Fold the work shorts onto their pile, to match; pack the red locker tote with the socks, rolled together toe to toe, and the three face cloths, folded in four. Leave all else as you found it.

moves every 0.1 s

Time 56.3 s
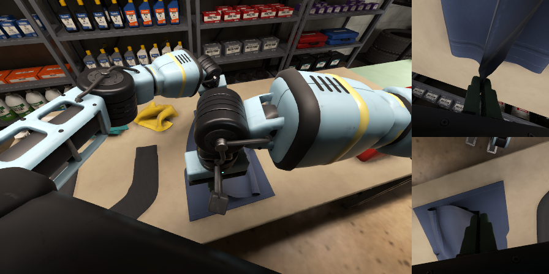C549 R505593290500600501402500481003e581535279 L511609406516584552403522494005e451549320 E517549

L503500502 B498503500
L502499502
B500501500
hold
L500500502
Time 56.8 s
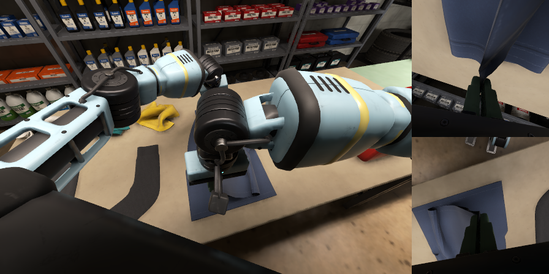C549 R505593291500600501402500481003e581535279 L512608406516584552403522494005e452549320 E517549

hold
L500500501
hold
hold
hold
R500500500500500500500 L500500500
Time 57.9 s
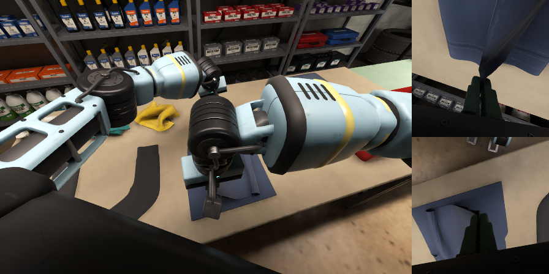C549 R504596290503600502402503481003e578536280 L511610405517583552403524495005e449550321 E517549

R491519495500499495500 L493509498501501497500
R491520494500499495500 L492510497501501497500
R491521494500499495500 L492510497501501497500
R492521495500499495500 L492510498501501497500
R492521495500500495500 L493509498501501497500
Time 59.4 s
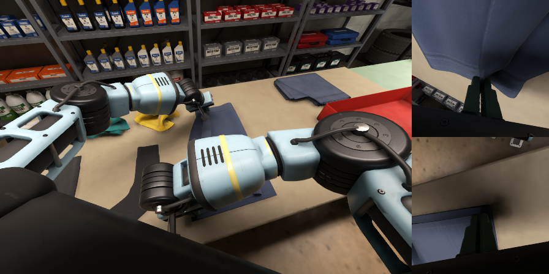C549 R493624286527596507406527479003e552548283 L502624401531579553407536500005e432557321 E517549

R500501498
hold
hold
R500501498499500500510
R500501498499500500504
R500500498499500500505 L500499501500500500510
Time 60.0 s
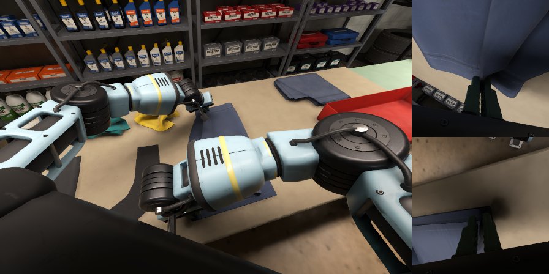C549 R493625285526596506406527478004e552549283 L502624402531579554407537500005e432557321 E517549

L500499499500500500508
R500499500500500500515 L499498499500500500516
R499498500 L498498499
R499497500500500500508 L498496499500500500511
R498496500500500501500 L497494499
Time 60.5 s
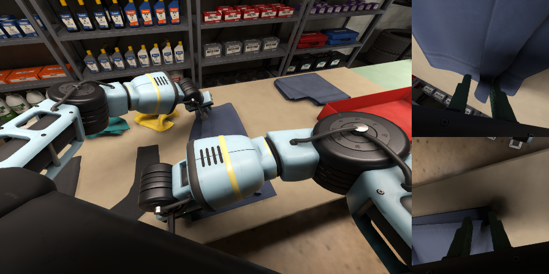C549 R493624285526596506406527478026e551548283 L501623401531579553407536500030e431556321 E517549

R498491500500500502508 L494490498500500500508
R497484500499500503500 L491484496
R496479500499500504507 L491479495500500500507
R497478500499500505500 L494479494499500500500
R499479502499500505506 L497480493498500501504
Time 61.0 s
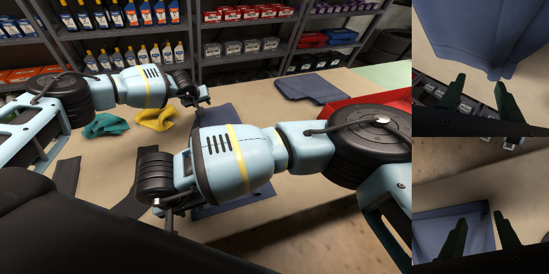C549 R491615285520598505405521478042e555545284 L498614399531579553407536500047e424551321 E517549

R501480504498500504500 L499482493497499502500
R503481506498500504506 L500483494496499502505
R505482508499500505500 L501484494496498502500
R506483509499500505503 L502484494496498502500
R506485510499500504500 L503487494496499502500
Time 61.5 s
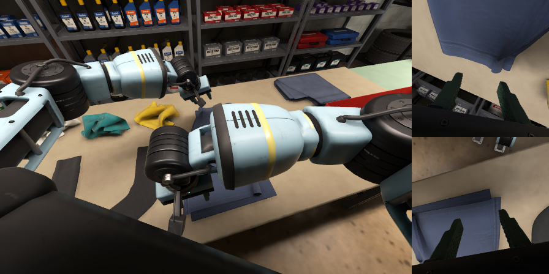C549 R493606288512599503403513478057e563541283 L497606396527583549406533495056e424545321 E517549

R505489509 L503490495497499501504
R504492506500500502500 L502493497498499501500
R503495504 L502495498
hold
R500499501499500500503
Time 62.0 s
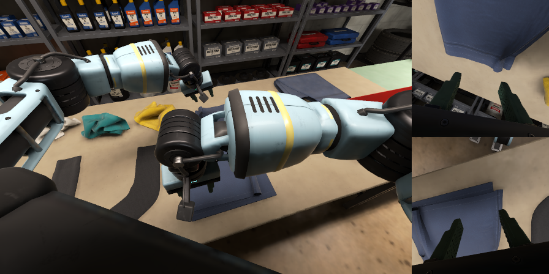C549 R495601291508600502403509478057e566539283 L498601394524585547405531493060e425543321 E517549

R500500500
R500500500500500500500
hold
hold
L503503503500500500495
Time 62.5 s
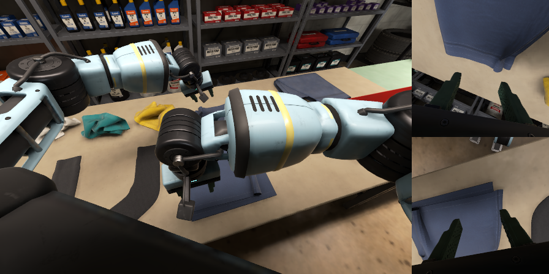C549 R495601291508600502403509478060e566539283 L499601394524585547405531493060e425543321 E517549

L507506505500500500485
L511510507501501500500
L513513509502501499486
L512517511502500499500
L511519511502500499487
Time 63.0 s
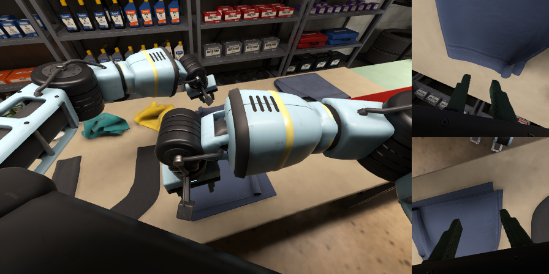C549 R495601291508600502403509478060e566539283 L503606398525584548405532494032e432547322 E517549

L508520510503501500500
L506521508503501500494
L502523507
L500524506501500499500
L496521505
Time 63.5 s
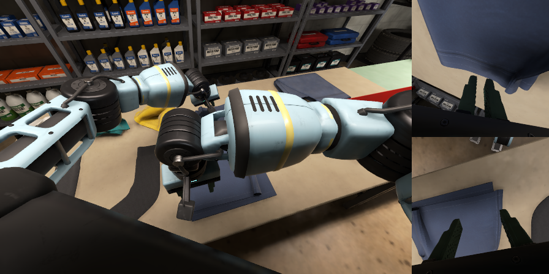C549 R495601291508600502403509478060e566539283 L506618402526582550406533496013e439555321 E517549

L492517503
L485509499
L478504495
L473500494
L472500493
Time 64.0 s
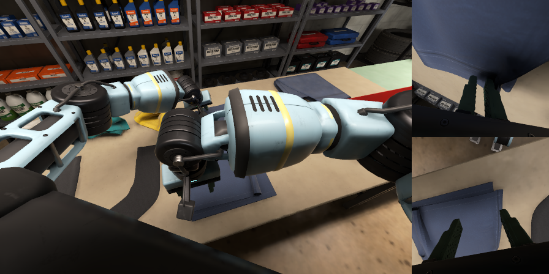C549 R495601291508600502403509478060e566539283 L498624402527582551406533496013e431557321 E517549

L472500494e471493498
L474500494500500500503
L481498493
L489496492500500500515
L496487491
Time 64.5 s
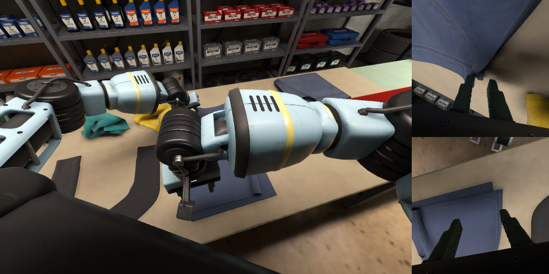C549 R495601291508600502403509478060e567539283 L486623399527582551406533496023e418553320 E517549

L499478491500500500510
L501474492499500500500
L503476491497500500507
L505477491496500500500
L508479491495500500507
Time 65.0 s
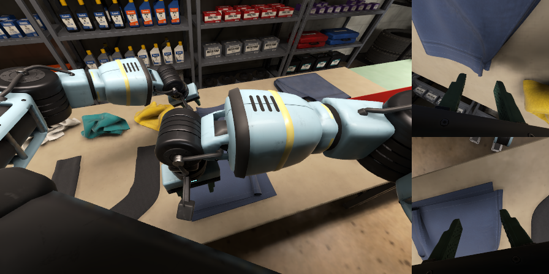C549 R495601291508600502403509478060e566539283 L487611393527583548406533495045e414547319 E517549

L511481491494500500500
L513482491494500500505
L513484492495499500500
L512487494496499500503
L510490496497500500500
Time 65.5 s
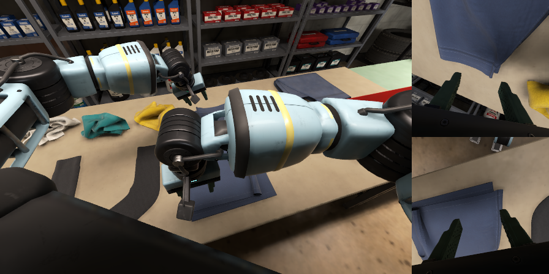C549 R495601291508600502403509478060e566539283 L493602389527587541406533491060e417542320 E517549

L507494497498500500500
L504497498
hold
hold
hold
B501499501
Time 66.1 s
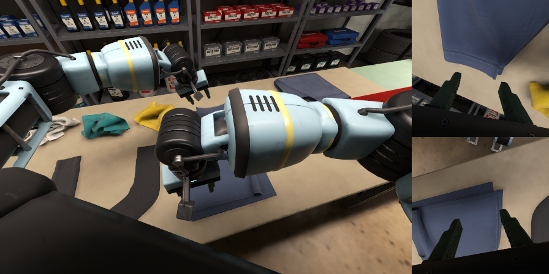C549 R495601291508600502403509478060e566539283 L495600388526588539406533490060e419542320 E517549

B503496505
B507491511
B510486518
B514482523
B517478528
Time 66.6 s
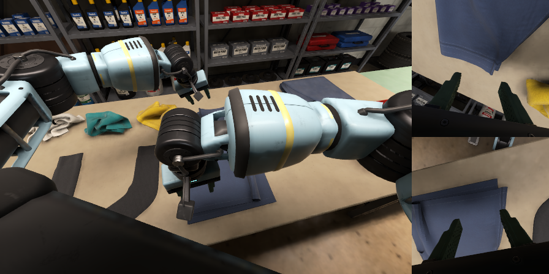C549 R495601291508600502403509478060e567539283 L495600388527588539406533490060e419542321 E517549

B520474533
B523471537
B526469541
B527467543
L500501501 B528465546
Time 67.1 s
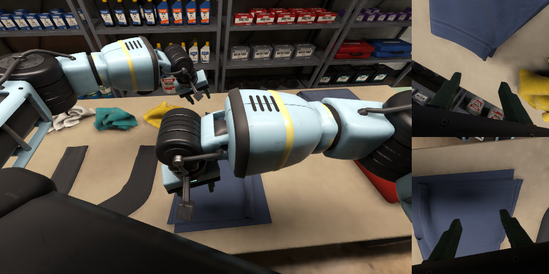C549 R495601291508600502403509478060e566539283 L495600388527588539406533490060e419542320 E517549

B529464547
B530463548
B530464547
B529464547
B528466545
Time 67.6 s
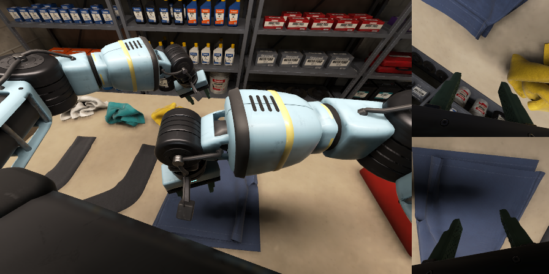C549 R495601291508600502403509478060e565539281 L495600388527588539406533490060e419542321 E517549

B527467543
B525470540
B522472536
B519476531
R499500499 B516479526
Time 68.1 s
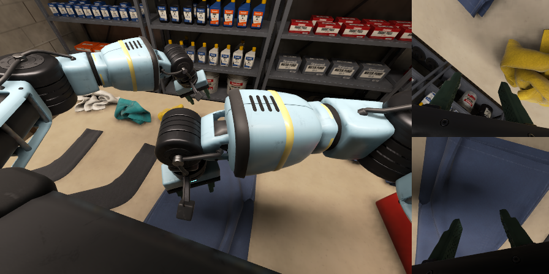C549 R495601291508600502403508478060e565539281 L495600388526588539406533490060e418542321 E517549

B513483521
B509488516
B506493510
hold
hold
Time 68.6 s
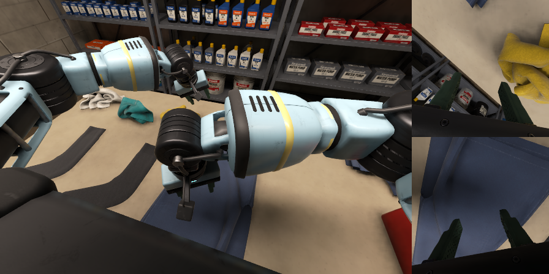C549 R495601291508600502403508478060e566539283 L495600388526588539406533490060e419542320 E517549

hold
hold
hold
E498500
E482497
E457493
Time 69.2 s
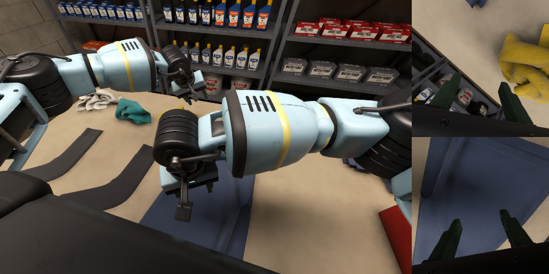C549 R494601291508600502403509476060e566539284 L492600388526588540406533489060e418542319 E516549

E436489
E434489
E453492
hold
hold
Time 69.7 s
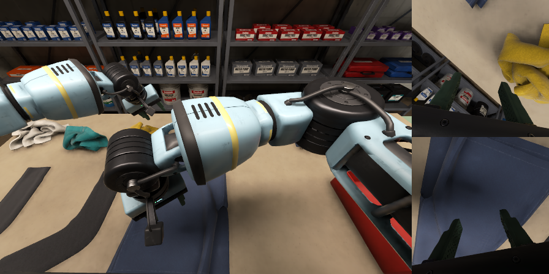C546 R477602287507600504414509450060e548540299 L449601380514588545413533463060e396543293 E500546

hold
hold
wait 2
R506499504500503501500 L501500499499499499500
R512499509499506501500 L503500498497497498500
R519498516499509502500 L505501497495495497500
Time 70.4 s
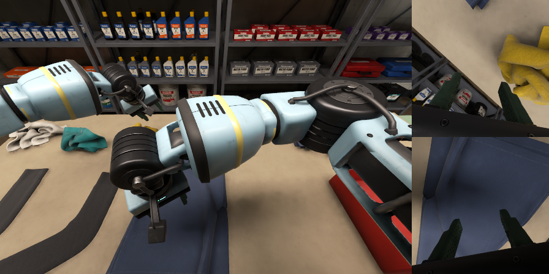C546 R480602289507600504412508454060e551540300 L449601379514589544414533460060e396543292 E500546

R524498519499512503500 L506501496494494496500
R527497523499514503500 L507501495493492495500
R529498525498516503500 L508501494492491495500
R529498525498516504500 L508501495492492495500
R528498525499516504500 L508501495492492495500
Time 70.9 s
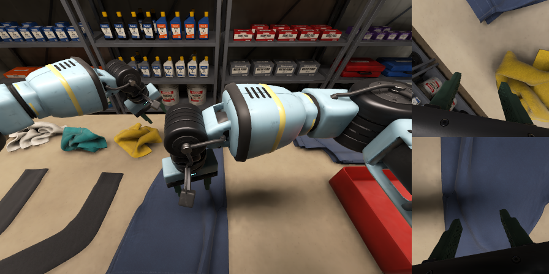C546 R494601300501600500402501478060e570541301 L452601376516593534424534445060e400543294 E500546

R526498525499516504500 L508501495492491495500
R525498525498517504500 L508500494492491494500
R523499524498517504500 L508500495492492494500
R521499524499516503500 L508501495492492495500
R520500524499516503500 L508501495491492495500
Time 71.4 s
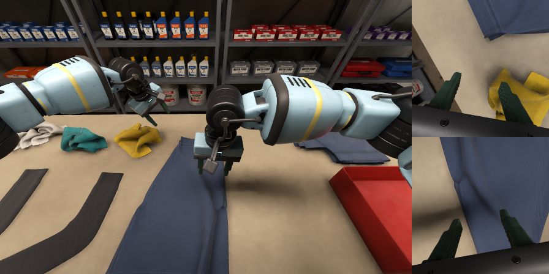C546 R507600313493600499401493508060e586543297 L457602373521595523437531428060e403544296 E500546

R519499524498516504500 L509500495492491494500
R517499523498516504500 L508501496492491494500
R514499523499516504500 L508501496492492495500
R512500522499516503500 L509501495492492495500
R511500522499517503500 L509501496492491495500
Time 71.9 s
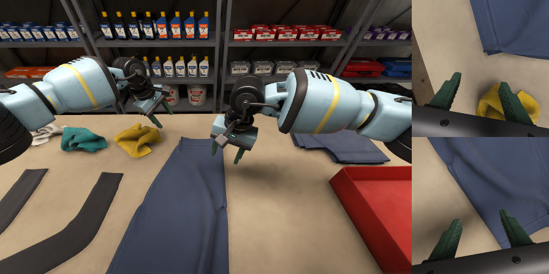C546 R516600325486599499408487538060e594545295 L461602371528595512453525415060e407545297 E500546

R509500521498517503500e505499498 L508501496493492496500
R507500521497516503500 L508501496494493497500
R506501522495516502500 L508501496494493498500
R505502522495516502500 L508502497495493499500
R504502522495515502500 L508503497495494500500
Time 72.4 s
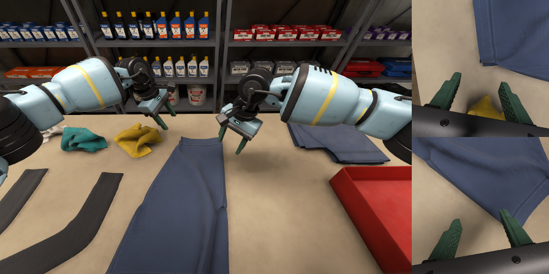C546 R520600337481598497425487565060e594546295 L466603369531595506467516407060e411546298 E500546

R503502522495515502500 L508503497495494499500
R502504522495516502500 L508504497495494499500
R501505522495516502500 L508504498495494499500
R500506522495516501500 L508505498495494500500
R499506522495516501497 L507505498495493500500
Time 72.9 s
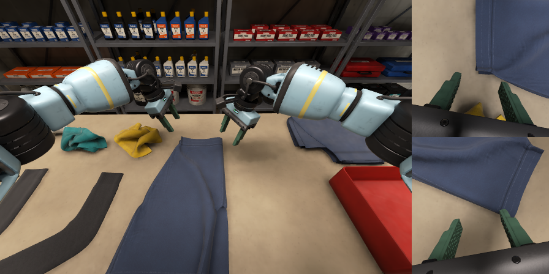C546 R522602349476597494448492585060e588548297 L470605367532595500478508403060e415548300 E500546

R498507521495516502500 L508506497496493499500
R498508520495516502500 L508507498496494499500
R497509518495516502500 L508508498495494499500
R495509516495515502500 L509508498495494500500
R494510515495516502500 L509509498495494500500
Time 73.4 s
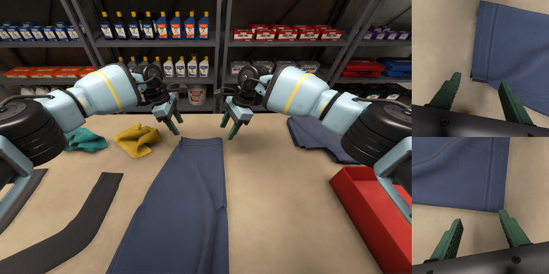C546 R520607359470595492475500597057e578551299 L474609366533594496490499401060e420550300 E500546

R494511513495516501500 L508510498495493499497
R494513511495515501500 L508511498496493499500
R492514509496514502500 L508512498496494499500
R492519506498509501500 L508517499
R494524504 L507521499
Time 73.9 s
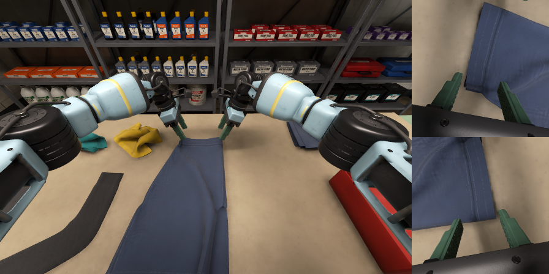C546 R516614364466594492500508600057e569556300 L479615365535594493500492400057e425554301 E500546

R495522503 L505519500
R496517502 L503515500
R498510501 L501508500
L500503500
hold
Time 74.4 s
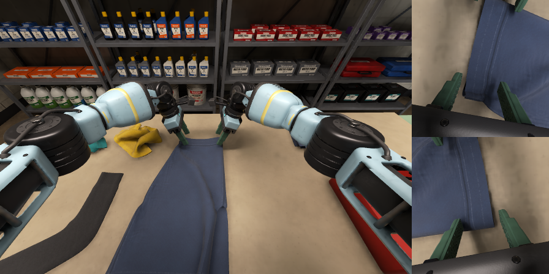C546 R515622365466594492500508600057e564559300 L480622365535594493500492400057e427557301 E500546

hold
R500501500 L500502500
R500504500 L500504500
R500507500 L500507499
R500508499 L500508499
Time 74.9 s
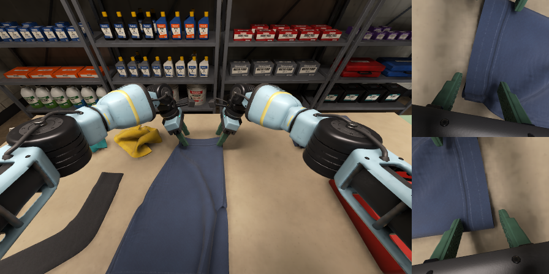C546 R515623365466594493500508600057e564560299 L480623365535594493500492400057e427558301 E500546

R499510499 L500510499
R500511499 L500510500
R500510499 L500510500
R500508500 L500508500
R499506500 L500506499
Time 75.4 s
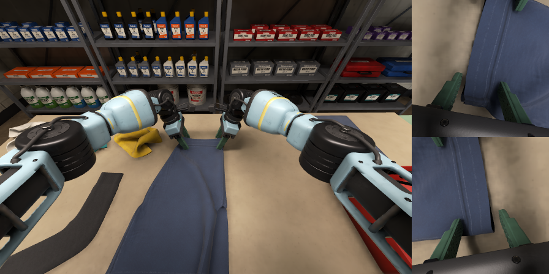C546 R515628365466594493500508600057e562562299 L480629364535594493500492400057e429561300 E500546

R499505500 L500504499
L500502500
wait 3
L500502500
L500504500
hold
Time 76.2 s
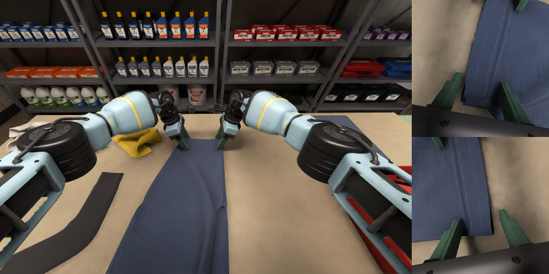C546 R514629365466594492500508600057e562563299 L480630364535594493500492400057e429562300 E500546

hold
hold
R500503499500500500495 L500504499499500501495
R500503498500500500489 L500504498499500501489
R501503498 L500503497
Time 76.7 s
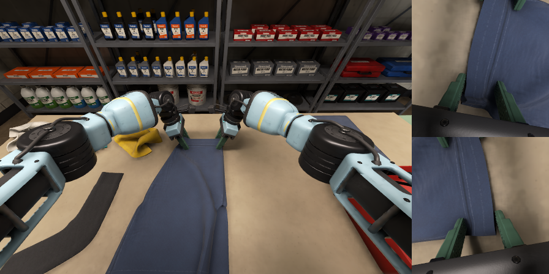C546 R514629364466594492500508600046e562563299 L480630364534594493500492400046e429562300 E500546

R501503498501500500491 L500503496500500500492
R501503497 L500503496
R501503498500500500495 L500503497500500500495
R501504498 L500504497
R501504498500500499494 L500504498500500500493
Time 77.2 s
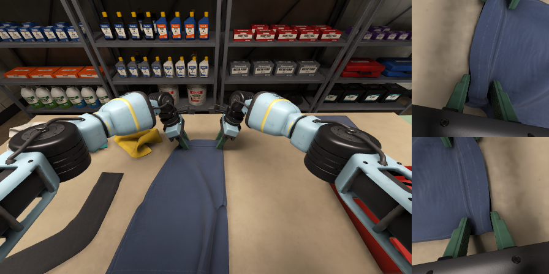C546 R514629363465593492500508600033e565563299 L480630363534594493500492400034e426561300 E500546

R501504497 L500504497
R501504497500500500493 L500504498500500500495
R501504497 L500504497
R501504498500500500494 L500504498500500500493
R501504497 L499504497
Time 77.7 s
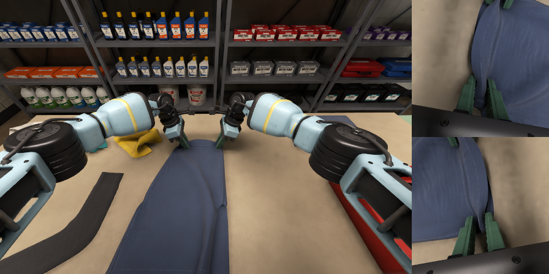C546 R514629361465593492500508600016e568563299 L480630361535594493500492400017e424561300 E500546

R501505497500500499494 L499505497500500500493
R501505497 L499505497
R501505497500500499494 L499505496500500501494
R501505496500500500494 L499505496499500501494
R502505496 L499506496499500501495
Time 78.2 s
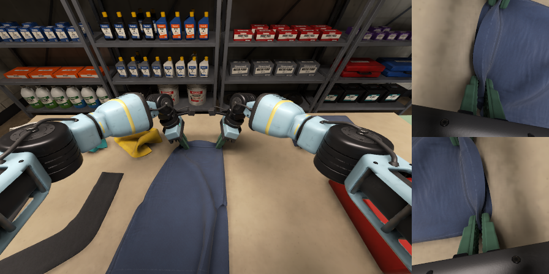C546 R514629360465593493500507600007e571563299 L481629360535594493500492400010e422561300 E500546

R502505496 L499506496499500501495
R501505496 L499506496500500501495
hold
hold
hold
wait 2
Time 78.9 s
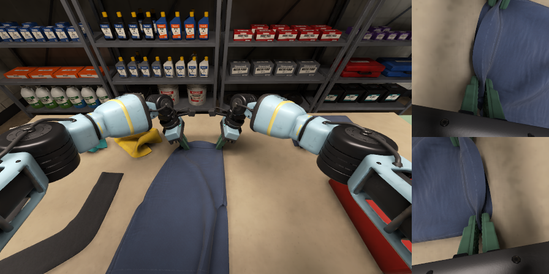C546 R514628359465593493500507600007e572563298 L481629359535594493500493400009e421561300 E500546

R501501499501500499500 L498502498500500500500
R501495498502500499500 L498496498502500500500
R501488498504500499500 L499488498504500501500e486487499
R501481497506500500500e519486500 L499480497506500501500
R501475497507500500500 L500474497507500500500
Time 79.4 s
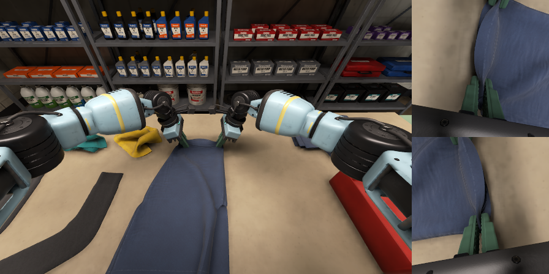C546 R514624358466594499500501600006e578560298 L481624357534594498500498400008e415556299 E500546

R501472496507500500490 L500471497508500500500
R501473495507500500500 L500472496508500500500
R500472495508500500500 L500471495508500500500
R500472494508500500500 L500472494508500500500
R500472493508500500500 L500472493508500500500
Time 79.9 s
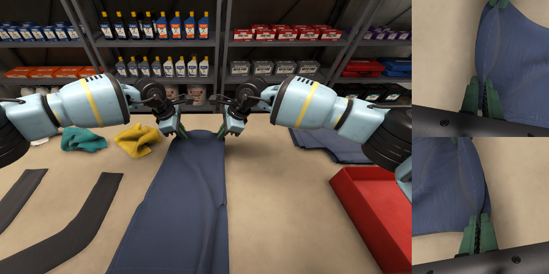C546 R514609355466593512500487599005e589551296 L481609355534593512500513401008e405547296 E500546

R501472493508500500500 L500472493508500500500
R501472493508500500500 L500471493508500500500
R500472493508500500500 L500471493508500500500
R500472493508500500500 L499472494508500500500
R500471494508500500500 L499471494508500501500
